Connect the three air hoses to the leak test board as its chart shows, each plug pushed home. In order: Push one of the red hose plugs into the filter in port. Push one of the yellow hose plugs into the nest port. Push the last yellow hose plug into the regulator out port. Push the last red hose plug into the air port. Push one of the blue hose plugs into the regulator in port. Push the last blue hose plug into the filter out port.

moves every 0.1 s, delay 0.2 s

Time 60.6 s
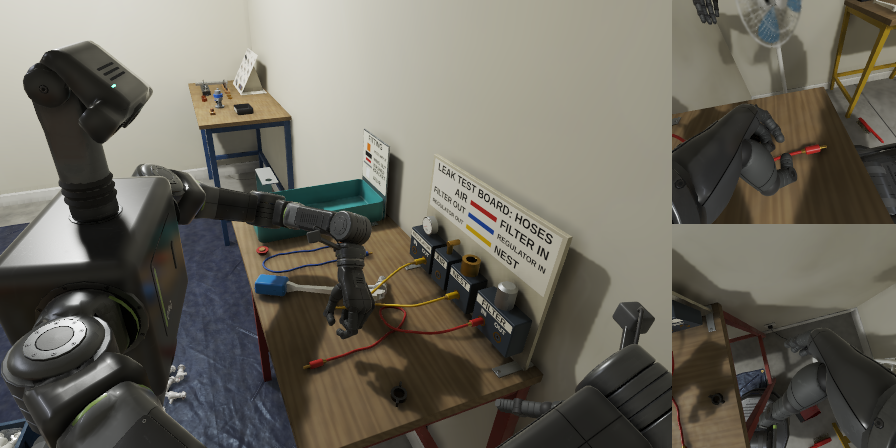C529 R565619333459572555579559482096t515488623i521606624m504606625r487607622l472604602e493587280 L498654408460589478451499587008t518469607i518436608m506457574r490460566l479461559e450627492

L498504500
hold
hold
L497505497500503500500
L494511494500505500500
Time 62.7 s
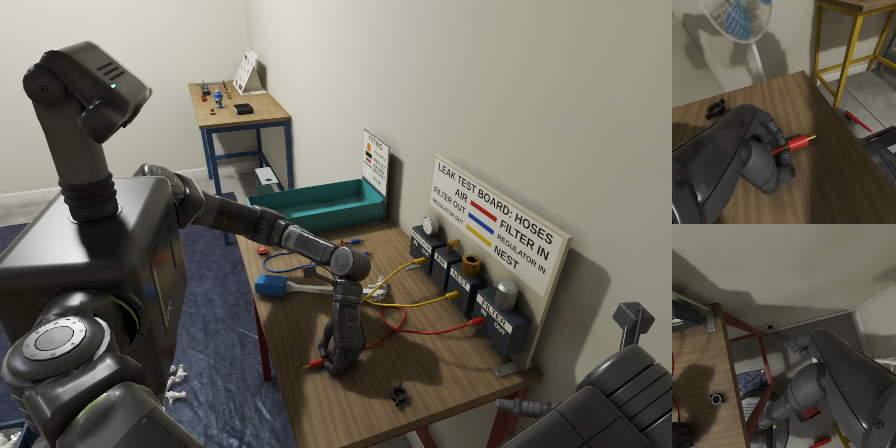C529 R565619333459572556579559482096t515488623i521606624m504606625r487607622l472604602e493587280 L493671403458589483463500593000t518465606i519444607m506457574r490460566l479461559e449634487

Lt500496500i501505499
Li501505499
Lt500497498i501504498
Lt501489494i502511493m500500498r500500497l500500498
Lt502482488i504517487m500500497l501500497
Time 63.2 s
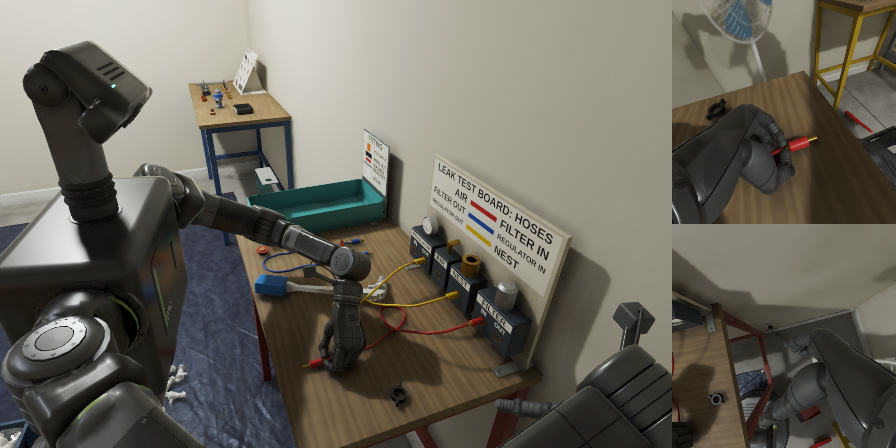C529 R565619333459572556579559482096t515488623i521606624m504606625r487607622l472604602e493587280 L494671403458589483463500593000t518464607i519447609m506457574r490460566l479461559e449634487

Lt502480487i504519486m500500497
L499502500t502481488m500500497r500500497l501499497
Li504518487m500500497
Lt501485491i503515490m500500497r500500497l500500498
Lt500489494i502511493m500500497r500500497l500500498
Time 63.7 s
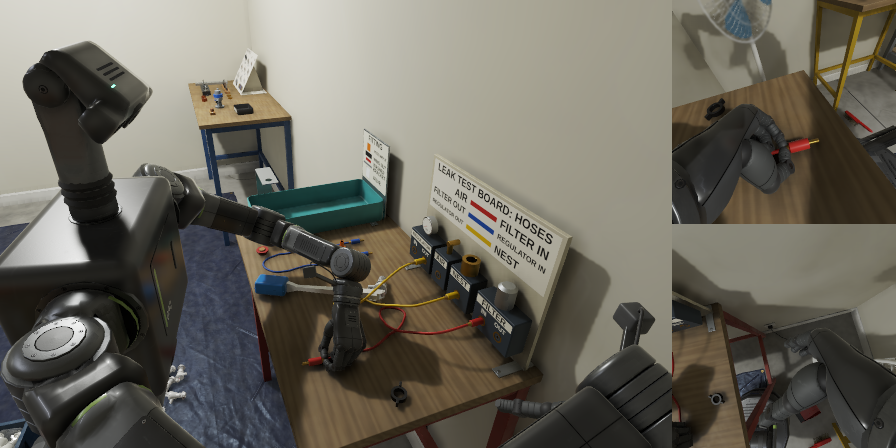C529 R565619333459572556579559482096t515488623i521606624m504606625r487607622l472604602e493587280 L493671403458589483463500593000t519460604i520450606m506457570r491460563l479461556e449634487

Lt499493497i501507497m500500497l500500498
L499499500t500493497m500500497r499500497l500499498
L499496500m500500497l500499498
L499491500t500492496i500508496r500499498
L499485500t500491495i500508495m500499498l500499499
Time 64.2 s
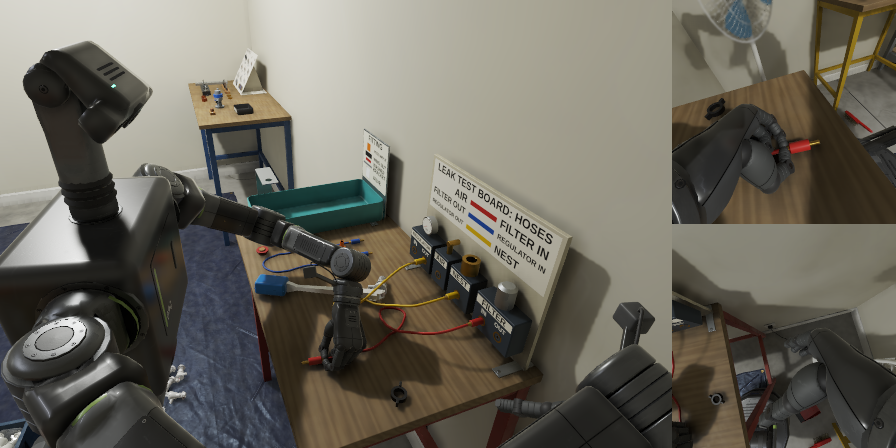C529 R565619333459572556579559482096t515488623i521606624m504606625r487607622l472604602e493587280 L493671403458589483463500593000t519461606i521450607m506457566r491460559l479460553e449634487

L498480500l500499499
L498475500r499499499
L499465500501499500500m500499499
L501449501501498500500r499498499e515477505
L502437502502494501500e517470507
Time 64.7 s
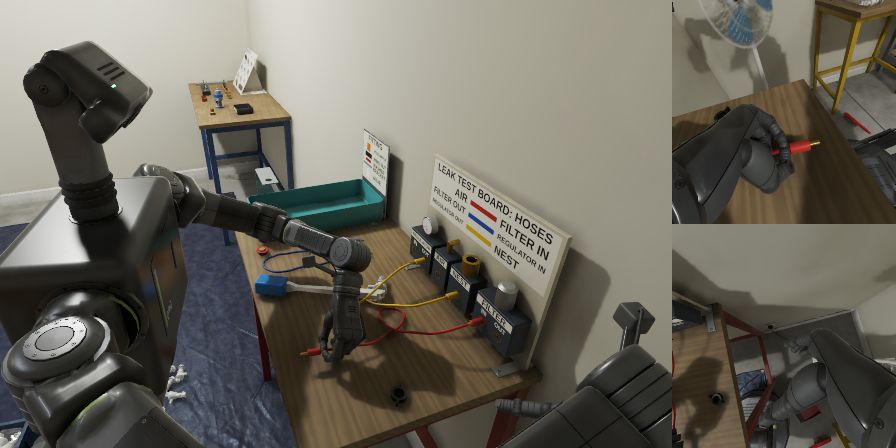C529 R565619333459572556579559482096t515488623i521606624m504606625r487607622l472604602e493587280 L493663403458589483463500593000t519461606i520450607m506456563r490459557l478458551e451631488

L503434504503489502500e516468508
L505436506504483503500e513468508
L506442509504478504500t501489494i502510494e510468509
L508449510505474506500t501487493i502512492
L509457511505471507500t501485491i503514490
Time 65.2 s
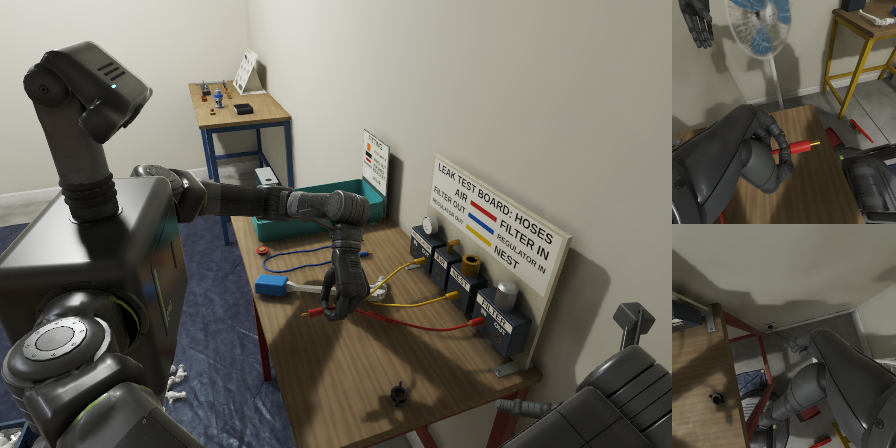C529 R565619333459572556579559482096t515488623i521606624m504606625r487607622l472604602e493587280 L495634404458589480450496586000t519461606i520450607m506455562r490458556l478458551e457618492

L510465511504469508500t501483490i503515489
L510471512504467509500t502482488i504517487
L510476513503467510500t502481488
L511479513503466510500t501485491i503514490r500499499
L511482514502466510500t500489494i502510494
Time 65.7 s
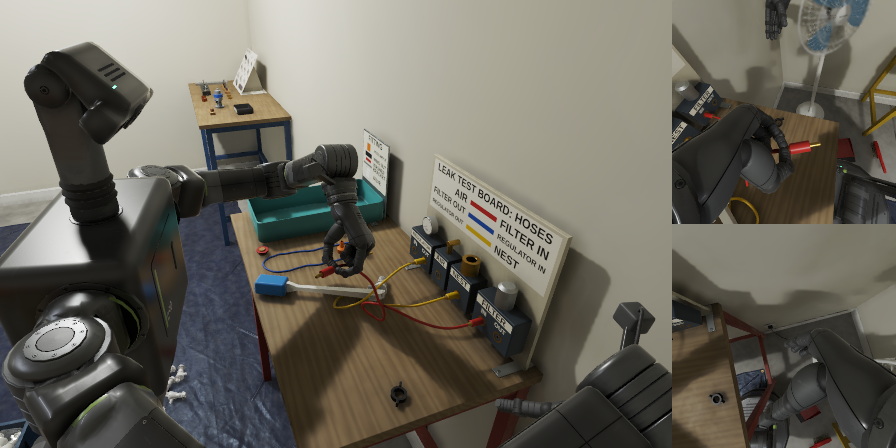C529 R565619333459572556579559482096t515488623i521606624m504606625r487607622l472604602e493587280 L500614409461586467417482552000t519460606i520450607m506455562r490458556l478458551e458604497

L511485514501466509500
L512489515501467509500t500492496i502508496
L513493515500466510500
L513496515499467510500t500491495i502508495
L514499516499466510500
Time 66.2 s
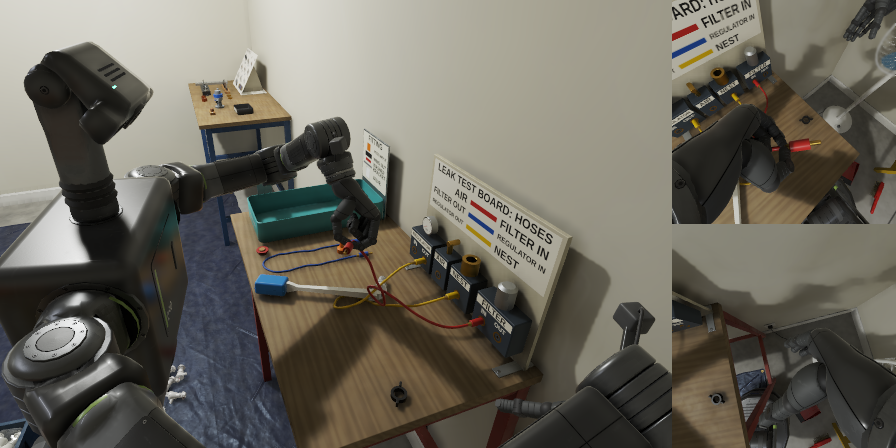C529 R565619333459572556579559482096t515488623i521606624m504606625r487607622l472604602e493587280 L506605416471581449406466499000t519460606i520451607m506455562r490457555l478458551e458595499

L514502517499466510500
L514505516498466510500e503493498
L514508516497467510500
L515511517496467511500
L515514517495467511500
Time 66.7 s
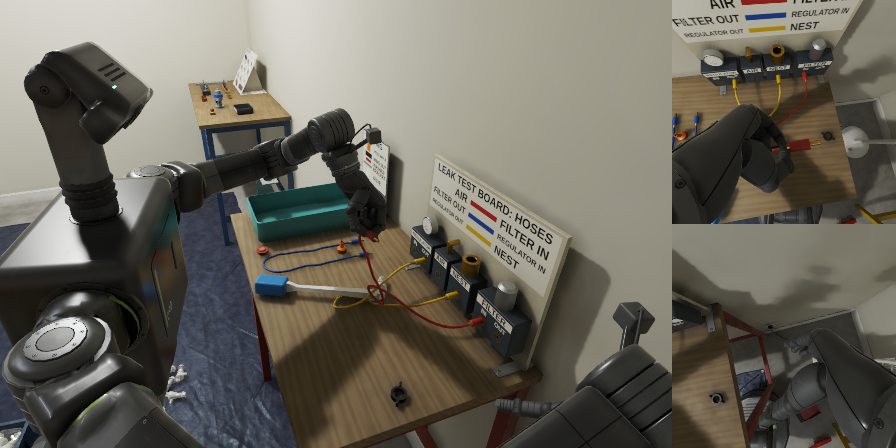C529 R565619333459572556579559482096t515488623i521606624m504606625r487607622l472604602e493587280 L515604423491577436428451451000t519460606i520451607m506455562r490457555l478458551e458591499

L516517517495467510500
L516521517494467509500
L516523517492467509500
L516527517490467508500
L517530517489468507500
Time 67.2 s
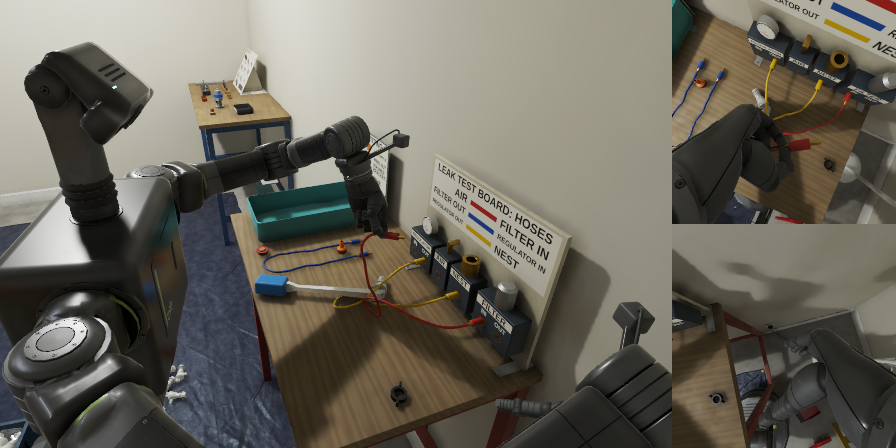C529 R565619333459572556579559482096t515488623i521606624m504606625r487607622l472604602e493587280 L524611432516571432473436428000t519460606i520451607m506455562r490457555l478458551e459593498

L519536518489468505500e495517501
L522544520488468503500
L525551520490473502500
L526556520493480501500t500489493i502510493
L525554517495488499500t501487492i503512492
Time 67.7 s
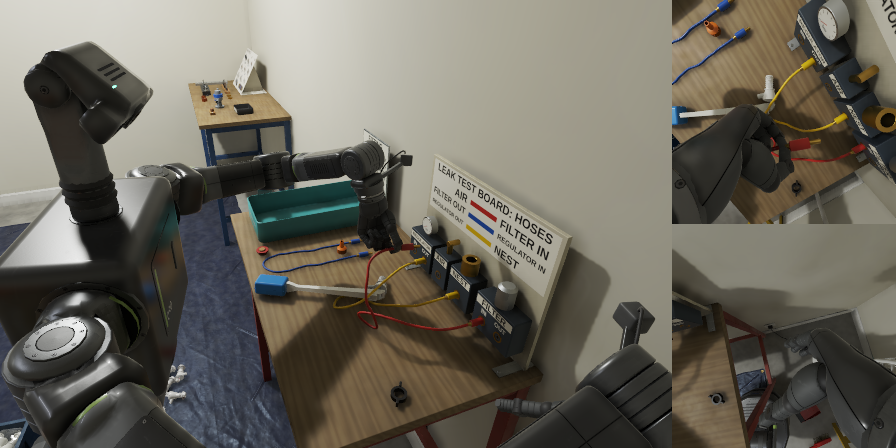C529 R565619333459572556579559482096t515488623i521606624m504606625r487607622l472604602e493587280 L535626441546561436519423439000t519460606i519451607m506455562r490457555l478458551e456601499

L522550514498494499500t501485491i503513491
L517539510t501483489i503515489
L511526506t502482488i504516488
L506516502t502481487i504517487
Lt501485490i503514490
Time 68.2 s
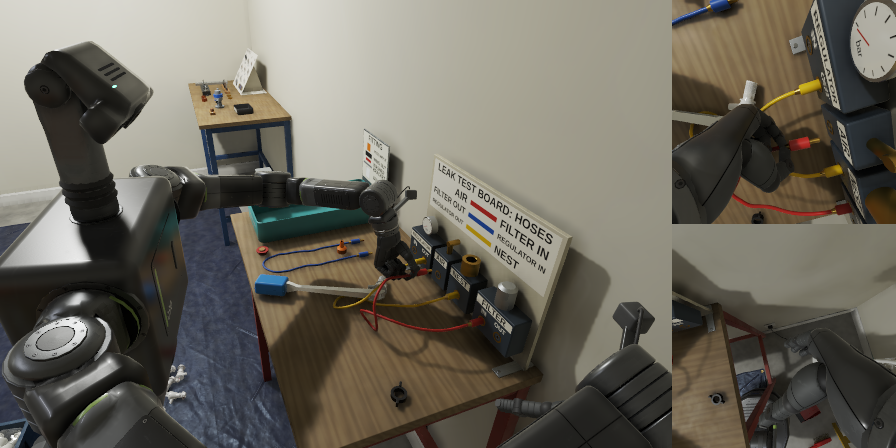C529 R565619333459572555579559482096t515488623i521606624m504606625r487607622l472604602e493587280 L547651449558557442531419451000t519460606i520451607m506455562r490457555l478458551e455612496

L500502500t500489493i502510493m500499499l500499499
Lt500491495i502508495
Lm500500501
Lt500489494i502510494m500501501l500501501
Lt500491495i502509495
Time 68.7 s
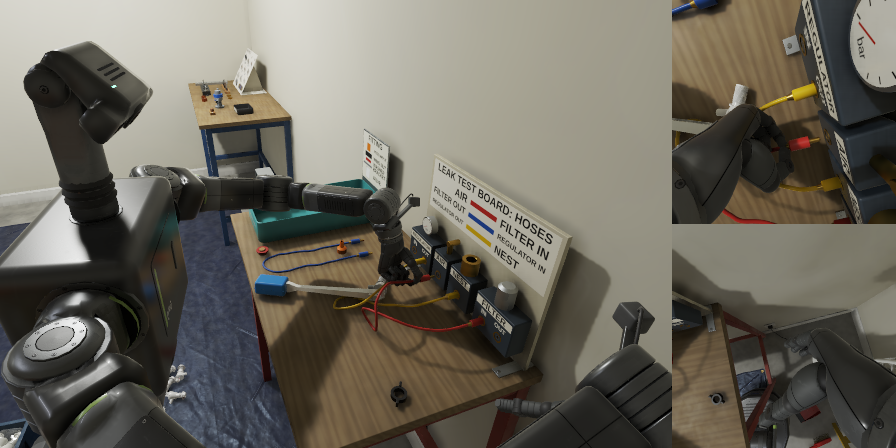C529 R565619333459572556579559482096t515488623i521606624m504606625r487607622l472604602e493587280 L549655450558557442530419450000t519460606i520451607m506454561r490457555l478457550e456614495

hold
L499500499
Ll501500500
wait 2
L500500500
L501500501
L503500502
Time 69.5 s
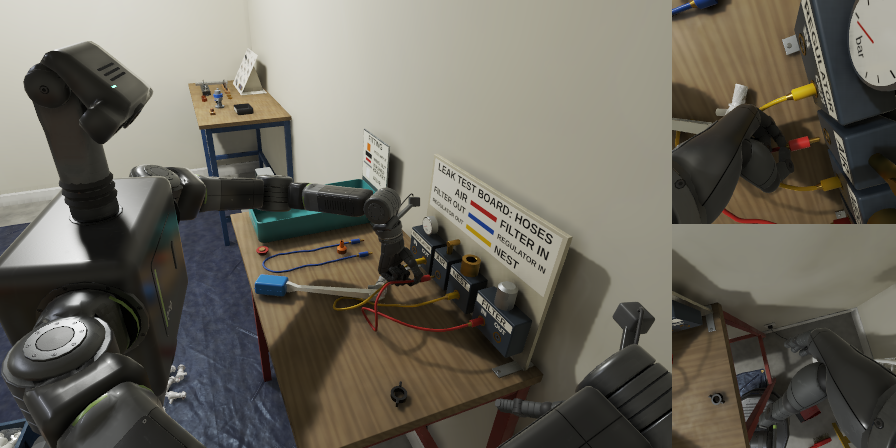C529 R565619333459572556579559482096t515488623i521606624m504606625r487607622l472604602e493587280 L549655450558557442530419450000t518460606i519451607m506455562r490457555l478458551e456614495

L504501502t500489493i502510493
L504501501t501487492i503512492
L503501501t501485491i503513491
L503500502t502483489i504515489
L503500502t502482488i504517488
